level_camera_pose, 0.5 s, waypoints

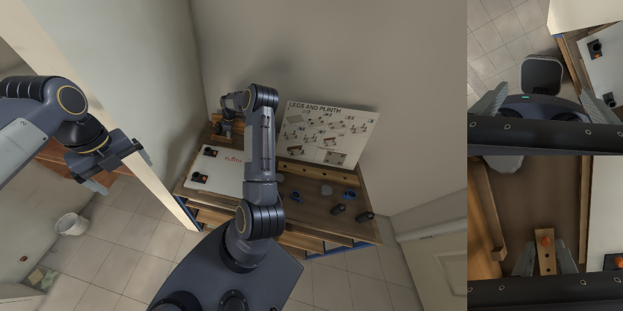R -23 659 665, 0 100 0, -24 0 -97, 30. L -284 360 213, 0 100 0, 69 0 73, 110. Base. Head -46 52. Camera 726, 0 79 61, 100 0 0
R494665416500600500476500403030 L429590303500600500569500573110 B500500500 E500500

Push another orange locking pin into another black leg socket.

R494670416500600500476500403030
